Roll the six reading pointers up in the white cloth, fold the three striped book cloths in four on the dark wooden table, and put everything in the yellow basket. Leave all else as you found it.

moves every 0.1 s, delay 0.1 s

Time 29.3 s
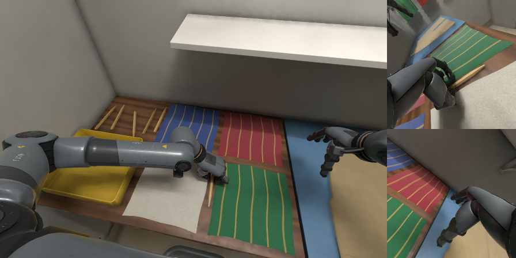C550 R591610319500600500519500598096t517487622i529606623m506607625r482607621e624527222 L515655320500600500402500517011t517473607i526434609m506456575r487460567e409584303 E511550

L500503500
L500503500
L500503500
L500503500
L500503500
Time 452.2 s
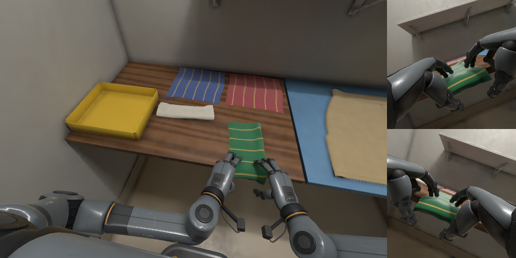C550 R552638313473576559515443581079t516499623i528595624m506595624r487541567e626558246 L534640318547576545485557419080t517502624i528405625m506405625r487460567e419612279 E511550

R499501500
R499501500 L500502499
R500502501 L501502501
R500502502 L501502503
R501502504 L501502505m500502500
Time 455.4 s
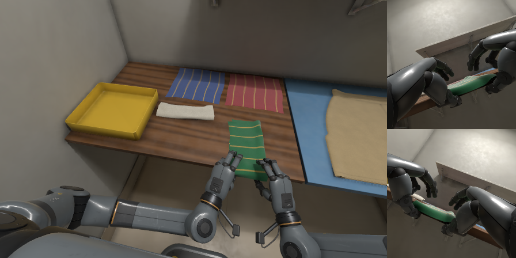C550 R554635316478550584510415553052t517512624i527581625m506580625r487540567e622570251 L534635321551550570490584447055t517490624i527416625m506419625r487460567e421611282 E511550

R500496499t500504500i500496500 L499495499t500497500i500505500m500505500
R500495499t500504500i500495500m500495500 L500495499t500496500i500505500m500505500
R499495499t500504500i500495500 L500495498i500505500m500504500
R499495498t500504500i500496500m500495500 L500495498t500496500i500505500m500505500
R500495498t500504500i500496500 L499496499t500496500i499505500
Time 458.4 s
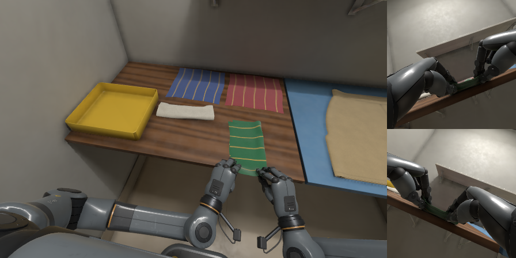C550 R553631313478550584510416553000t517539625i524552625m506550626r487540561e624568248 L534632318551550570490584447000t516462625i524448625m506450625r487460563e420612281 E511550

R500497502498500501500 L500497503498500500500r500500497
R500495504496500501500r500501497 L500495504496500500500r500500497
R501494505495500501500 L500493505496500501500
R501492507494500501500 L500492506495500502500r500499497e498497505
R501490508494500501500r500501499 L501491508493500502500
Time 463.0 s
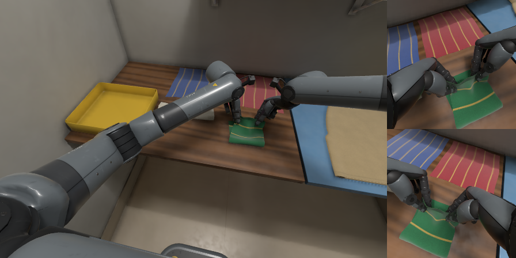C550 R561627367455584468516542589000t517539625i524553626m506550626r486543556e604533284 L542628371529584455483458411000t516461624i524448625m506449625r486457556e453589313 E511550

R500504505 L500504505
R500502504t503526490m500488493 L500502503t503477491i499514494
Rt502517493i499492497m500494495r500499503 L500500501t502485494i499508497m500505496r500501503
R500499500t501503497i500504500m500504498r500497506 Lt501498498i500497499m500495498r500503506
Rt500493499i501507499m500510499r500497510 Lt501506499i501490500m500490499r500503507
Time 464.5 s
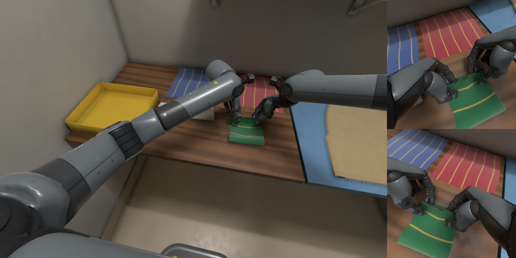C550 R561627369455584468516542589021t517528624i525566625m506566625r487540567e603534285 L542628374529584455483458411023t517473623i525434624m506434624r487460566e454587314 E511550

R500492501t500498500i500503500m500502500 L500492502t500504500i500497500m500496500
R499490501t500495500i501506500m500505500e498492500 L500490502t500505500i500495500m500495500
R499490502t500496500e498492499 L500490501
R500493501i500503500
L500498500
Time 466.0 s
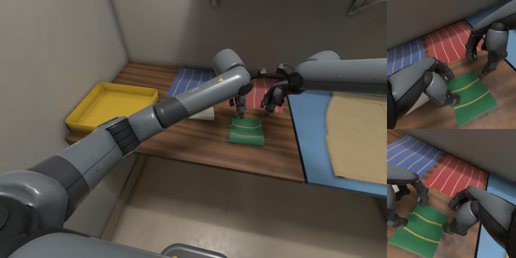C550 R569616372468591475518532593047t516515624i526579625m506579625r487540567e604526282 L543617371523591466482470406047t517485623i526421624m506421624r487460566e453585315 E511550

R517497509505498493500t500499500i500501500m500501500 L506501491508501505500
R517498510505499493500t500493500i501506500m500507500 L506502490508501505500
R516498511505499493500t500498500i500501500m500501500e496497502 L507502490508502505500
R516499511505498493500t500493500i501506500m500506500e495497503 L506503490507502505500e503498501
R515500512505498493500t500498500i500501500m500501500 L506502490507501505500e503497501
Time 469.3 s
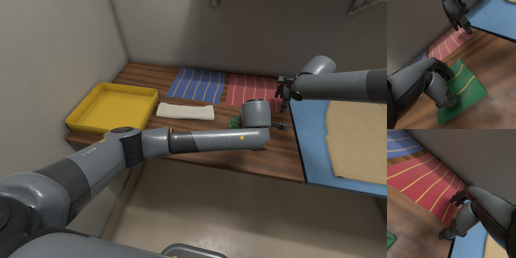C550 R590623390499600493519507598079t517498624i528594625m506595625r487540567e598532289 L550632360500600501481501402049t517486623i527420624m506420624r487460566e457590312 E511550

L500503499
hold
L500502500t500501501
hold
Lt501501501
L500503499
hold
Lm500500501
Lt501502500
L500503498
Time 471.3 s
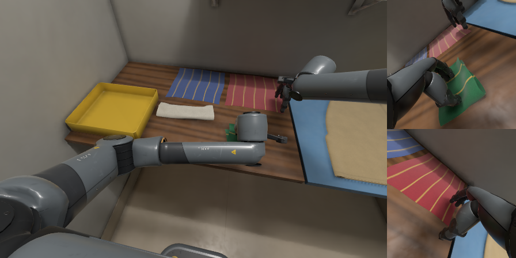C550 R590623390499600493519507598079t517498624i528594625m506595625r487540567e598532289 L545633349501600502481502402050t517487623i527420624m506420625r487460566e450595309 E511550

L486503486
L484503488
L481503489
L478503490t499500500
L477503492
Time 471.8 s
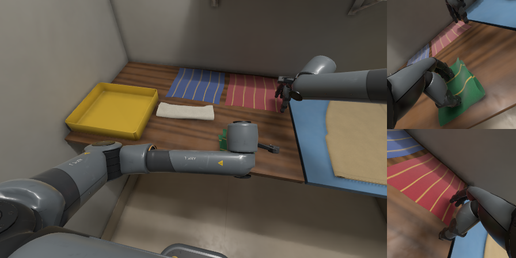C550 R590623390499600493519507598079t517498624i528594625m506595625r487540567e598532289 L536633341501600502481502402051t517488623i527420624m506420624r487460566e440598306 E511550

L476503493t499500500
L475504495t500500501
L476503497
L476503498t500500501
L476504499m500499500
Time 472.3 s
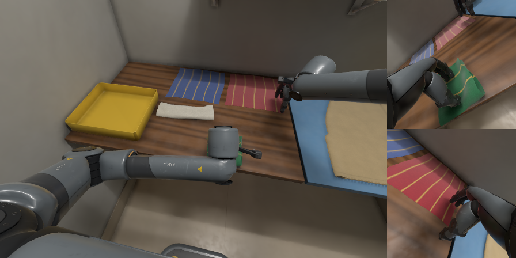C550 R590623390499600493519507598079t517498624i528594625m506595625r487540567e598532289 L525633338501600501481501402050t517487624i527420624m506421624r487460566e430599303 E511550

L477504500t499500500
L477503501
L477503501
L477503501
L477503502
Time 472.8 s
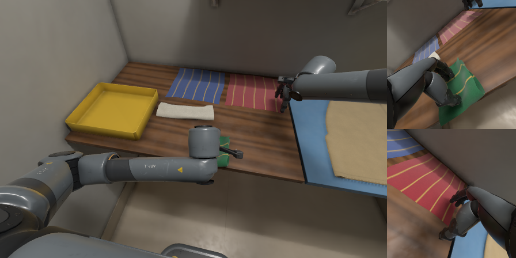C550 R590623390499600493519507598079t517498624i528594625m506595625r487540567e598532289 L512633338501600501481501402050t517487624i527420624m506420624r487460566e417598298 E511550

L477503502m500500501
L478503502t498500500
L480503502
L483503503
L485503503t499500499
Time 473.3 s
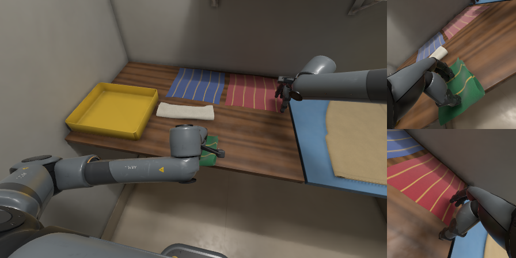C550 R590623390499600493519507598079t517498624i528594625m506595625r487540567e598532289 L503633338501600501481501402050t516487624i527420624m506420625r487460566e409596294 E511550

L488503502m500499500
L491503502
L493503501
Lt501500500
L498503500500500500500m500498501
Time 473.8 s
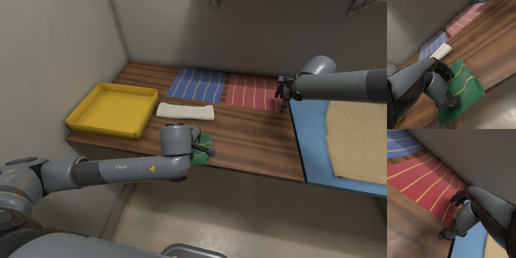C550 R590623390499600493519507598079t517498624i528594625m506595625r487540567e598532289 L497633339501600501481501402050t516487623i527420624m506420624r487460566e404594292 E511550

hold
Lt500500501
L498503501
L495503501
L491503502
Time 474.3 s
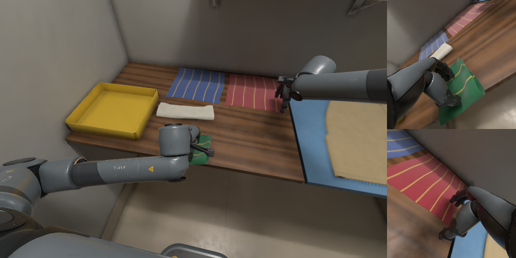C550 R590623390499600493519507598079t517498624i528594625m506595625r487540567e598532289 L497633340501600501481501402050t517486624i527420624m506420625r487460566e404593291 E511550

L485503503
L479503504
L476503504
L475502504
L474502504500500501500
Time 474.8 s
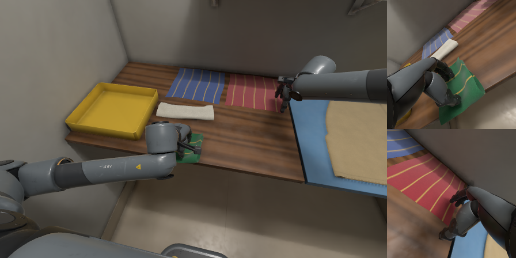C550 R590623390499600493519507598079t517498624i528594625m506595625r487540567e598532289 L488633341501600501481501402050t517486624i527420624m506419625r487460566e397590288 E511550

L474502504m500500501
L474502503499500501500m500500501
L474502503498499501500m500501500
L475502502497499501500t500501499m500500499
L478502501497500501500
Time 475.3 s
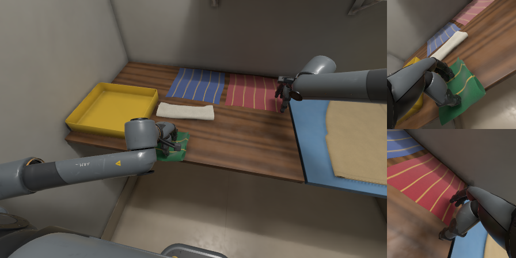C550 R590623390499600493519507598079t517498624i528594625m506595625r487540567e598532289 L474633343500600499482499402050t517486624i527420624m506420625r487460566e388581281 E511550

L482502500498500501500m500499500
L487502500
L493502500t500500501
Li500500501m500499501
hold
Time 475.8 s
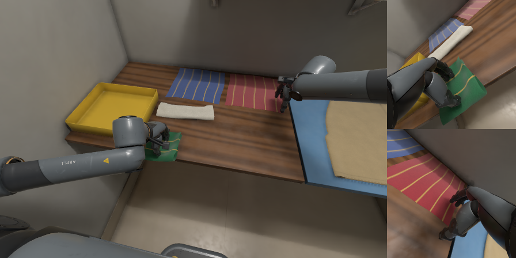C550 R590623390499600493519507598079t517498624i528594625m506595625r487540567e598532289 L468633343499600498481497402051t517487623i527420624m506420624r487460566e383575277 E511550

Lt500499500
hold
L499501500
L499499500498500501500
L499495500
L499492500
L500489501t500506500i501495500m500495500
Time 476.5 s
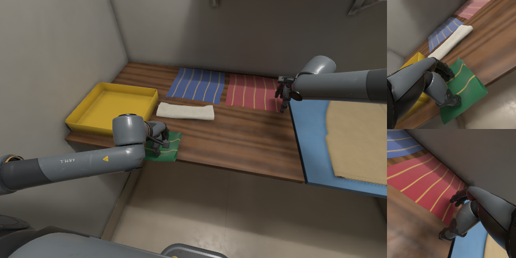C550 R590623390499600493519507598079t517498624i528594625m506595625r487540567e598532289 L468632342499600496482496402050t517486624i527420625m506419625r487460566e383574277 E511550

L501487501t500511500i501489500m500489500
L503487502499500500500t500514500i501486500m500486500
L505487504
L510486508499500500500
L516485512499500500500i500499499
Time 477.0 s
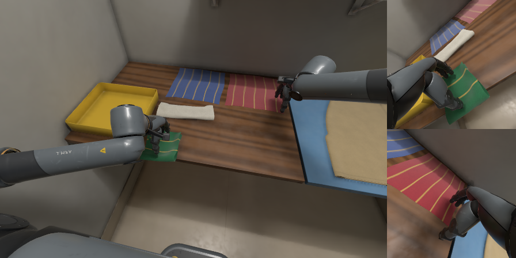C550 R590623390499600493519507598079t517498624i528594625m506595625r487540567e598532289 L469625343499600495482495402076t517499624i528406625m506406625r487460566e383572280 E511550

L521486514498500500500t500501500
L524487516
L525491518499500501500
L524495517
L523498516
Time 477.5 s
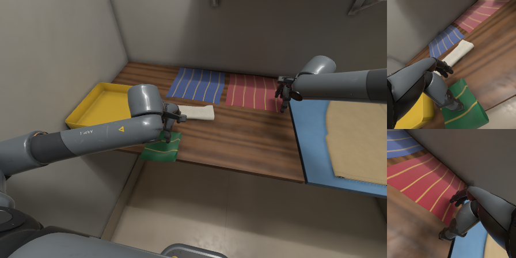C550 R590623390499600493519507598079t517498624i528594625m506595625r487540567e598532289 L480619352498600492482492402080t517501624i528405624m506405625r487460566e394578293 E511550

L523499516
L523500516
L522500517500500499500
L522500517
L523500517
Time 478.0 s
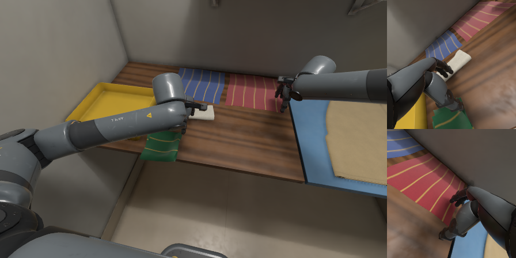C550 R590623390499600493519507598079t517498624i528594625m506595625r487540567e598532289 L492618361498600492482491402080t517501624i528405624m506405625r487460566e406582303 E511550

L523500517
L523500518
L523500518e524497514
L524501518e524495514
L523500518e525496512
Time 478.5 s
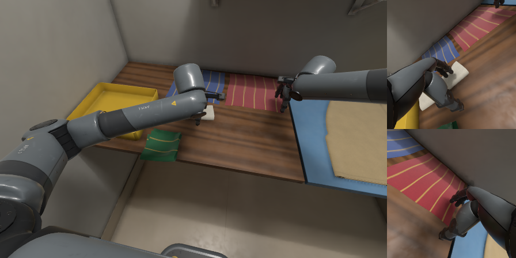C550 R590623390499600493519507598079t517498624i528594625m506595625r487540567e598532289 L505618371498600492482491402080t517501624i528405624m506405625r487460566e420582311 E511550

L523500518
L523500518
L522500518
L522500518
L522500518
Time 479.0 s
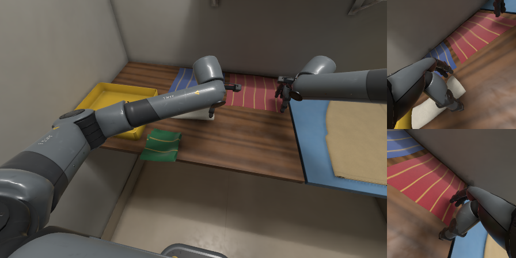C550 R590623390499600493519507598079t517498624i528594625m506595625r487540567e598532289 L517619381498600492482492402080t517501624i528405624m506405625r487460566e434580317 E511550

L521501518500500500500
R500501501 L521501519
R500503502 L522503520
R500504502 L523506521
R500504502 L523509521
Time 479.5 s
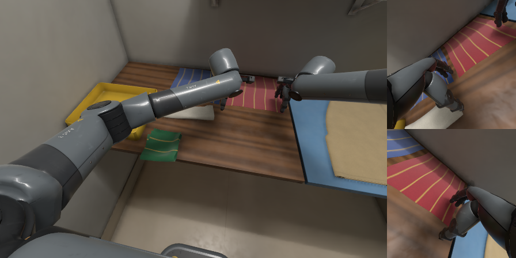C550 R590624391499600493519507598079t517498624i528594625m506595625r487540567e597533289 L529619391497600491482491402080t517501624i528405624m506405625r487460566e450576320 E511550

R500505503 L521511520
R500505503 L518512517501500499500
R499506503 L514513514
R499505504 L508512510
R500505504 L504511506
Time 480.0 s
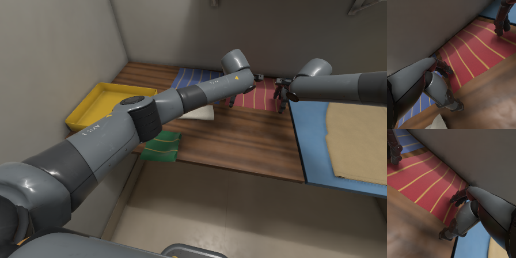C550 R590627392499600493519507598079t517498624i528594625m506595625r487540567e596536291 L539625402498600491482491402080t517501624i528405624m506405625r487460566e470571318 E511550

R500505503 L502510504
R500505502 L501511502
R500504502 L500510501500500500500
R500503502 L500508500
L500504501
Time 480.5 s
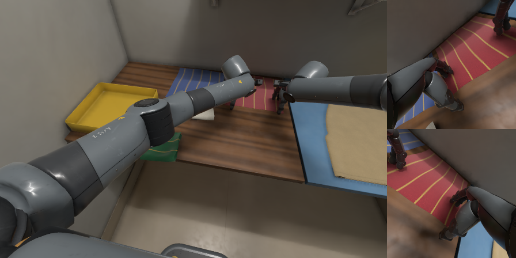C550 R590629394499600493519507598079t517498624i528594625m506595625r487540567e595539292 L540631404498600492482492402080t517501624i528405624m506405625r487460566e476571316 E511550

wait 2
Lm500499500
hold
R500501500
R500502500 L500502499
R500503500
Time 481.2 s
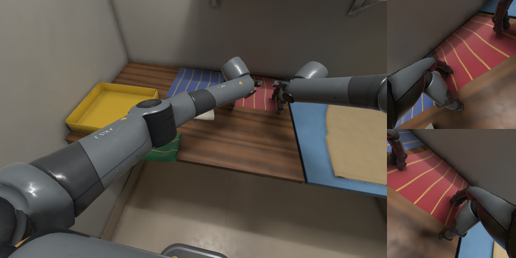C550 R590630394499600493519507598079t517498624i528594625m506595625r487540567e594539293 L540631404498600492482492402079t517501624i528405624m506406625r487460566e477571315 E511550

Lm500498500
R500503500 L499503499
R500503500
R500503500
R501502501
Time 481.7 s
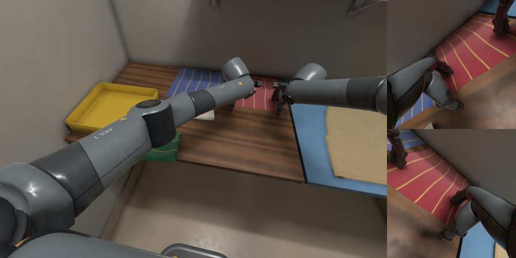C550 R590631394499600493519507598079t517498624i528594625m506595625r487540567e594540293 L540631404498600493482492402080t517501624i528405624m506405624r487460566e477571316 E511550

R501503501
R500503500
hold
hold
hold
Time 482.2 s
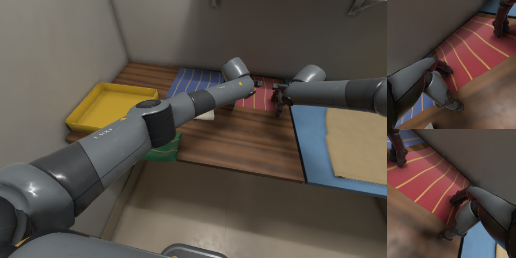C550 R590632394499600493519507598080t517498624i528594625m506595625r487540567e594541293 L540631404498600493482493402080t517501624i528405624m506405624r487460566e477571316 E511550

R500501501
R500502501
R500503500
R500504499
R500504498 L499503498m500499501
R499504495 L499503495
R498503492 L498502492
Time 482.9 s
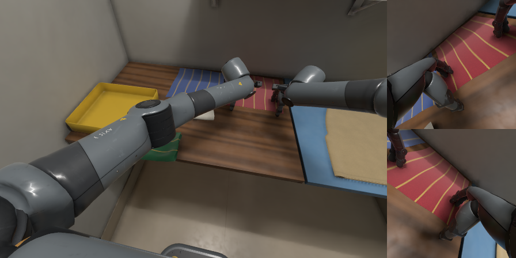C550 R590632394499600494519506598080t517498624i528594625m506595624r487540567e594541293 L540631404498600493482493402080t517501624i528405624m506404624r487460566e476572316 E511550

R498503488 L497502489
R498503484 L496502486m500502501
R497503481m500498500 L496502482m500503501
R496503478 L495501479m500504500
R495503476m500497500 L494501477
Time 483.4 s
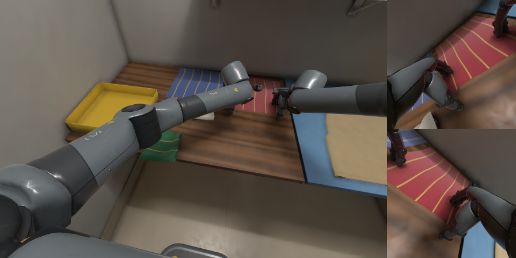C550 R589632388499600494519506598080t517498624i528594625m506597624r487540567e599537289 L539631397498600493482493402081t517501624i528405624m506402625r487460566e466577317 E511550

R495503475 L494501476m500503500
R496502474 L494500475m500502500
R496502473 L494500475
R495502474m500498501 L495500475
R495502474 L495500475
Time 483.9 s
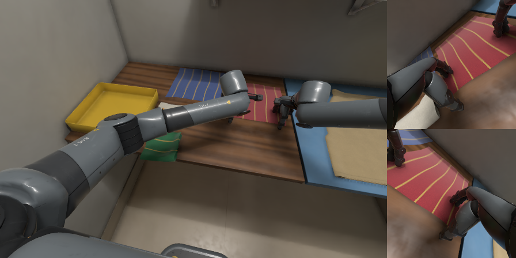C550 R586632375499600494519506598080t517498624i528594625m506595624r487540567e607533281 L537632384498600492482492402079t517501624i528405624m506406625r487460566e455584316 E511550

R495503474 L495501476m500499500
R495503474 L495501476
R495503474 L495502475m500499500
R496503474 L495502476m500499500
R496502474 L495502475
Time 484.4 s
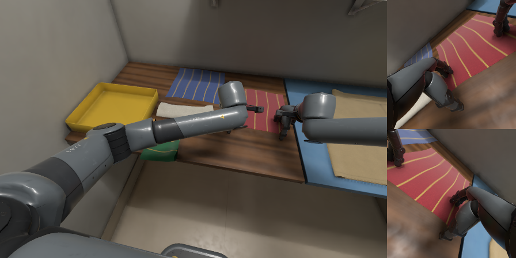C550 R584632362499600494519506598080t517498624i528594625m506595625r487540567e614533272 L534632370499600492482492402080t517501624i528405624m506405625r487460566e447589313 E511550

R495502474 L495502475
R495502474 L495501476
R495502474 L495501476m500501500
R496502474 L495501476
R495502474499500500500 L495501475
